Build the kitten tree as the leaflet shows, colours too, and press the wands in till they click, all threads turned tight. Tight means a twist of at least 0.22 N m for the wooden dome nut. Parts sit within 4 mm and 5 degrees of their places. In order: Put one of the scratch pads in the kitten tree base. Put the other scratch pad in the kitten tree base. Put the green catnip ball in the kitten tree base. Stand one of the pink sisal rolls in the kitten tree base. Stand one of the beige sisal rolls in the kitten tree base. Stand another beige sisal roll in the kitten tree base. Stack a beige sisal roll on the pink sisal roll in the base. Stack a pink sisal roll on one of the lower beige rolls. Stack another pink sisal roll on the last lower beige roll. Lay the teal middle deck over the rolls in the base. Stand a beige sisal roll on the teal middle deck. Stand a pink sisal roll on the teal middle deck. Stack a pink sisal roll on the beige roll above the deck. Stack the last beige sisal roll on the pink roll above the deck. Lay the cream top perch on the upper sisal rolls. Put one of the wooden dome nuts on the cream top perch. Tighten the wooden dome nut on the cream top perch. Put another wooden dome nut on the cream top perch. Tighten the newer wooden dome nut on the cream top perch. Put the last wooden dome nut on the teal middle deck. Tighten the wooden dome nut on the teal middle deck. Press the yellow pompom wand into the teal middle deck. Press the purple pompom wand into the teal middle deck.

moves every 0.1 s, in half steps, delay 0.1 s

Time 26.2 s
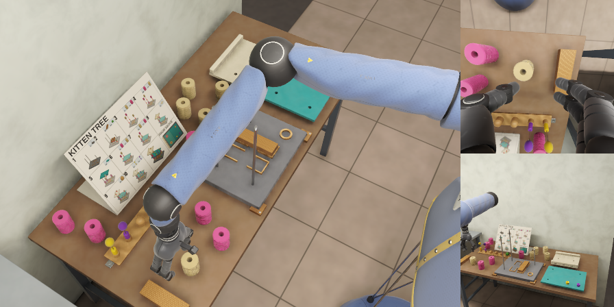C556 R456835387500600501448501415067t500454676i515544678m485544678e525704453

R463554428
R471560443
R483554461
R492536483
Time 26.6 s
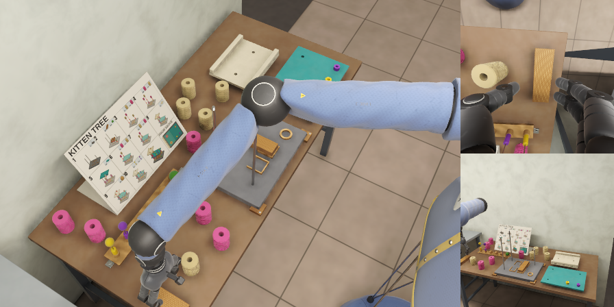C556 R447849369501600500448501415067t500454676i515544678m485544678e521716433

R500520496
R501510498
R501506498
R501502498
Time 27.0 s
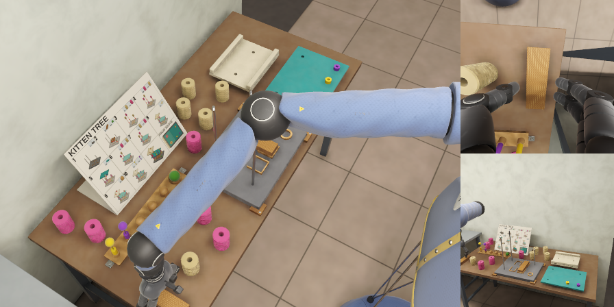C556 R445855367500600501448501415067t500454676i515544678m485544678e520720429

R503500499
hold
hold
hold
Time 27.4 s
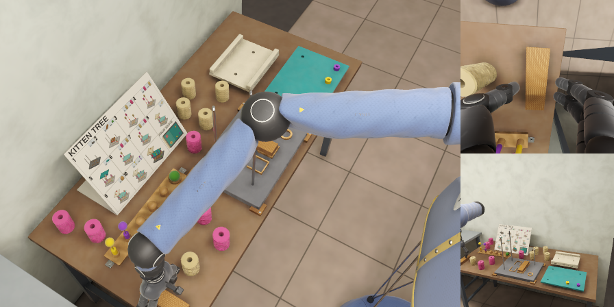C556 R445856366500600500448500415067t500454676i515544678m485544678e521721429

R503506503
R504518506
R505532504
R504538502t500504500i500496500m500496500
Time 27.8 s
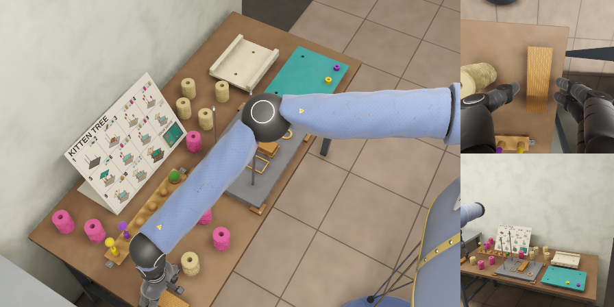C556 R446859367500600500448500415067t500454676i515544678m485544678e521722429

R503532499500500500500t500512500i500488500m500488500
R503522499
R501508498t500507500i500494500m500494500
R501500498t500507499i500495499m500495499
